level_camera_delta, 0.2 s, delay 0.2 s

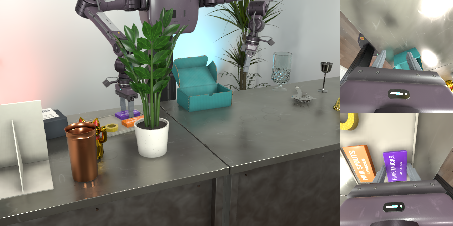R -191 578 1535, 0 100 0, -58 0 81, 57. L 360 452 1779, -19 98 -8, -15 -11 -98, 60. Base. Camera 603, 0 36 93, 100 1 0

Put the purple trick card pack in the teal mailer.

R500491500500500500494 L500500500
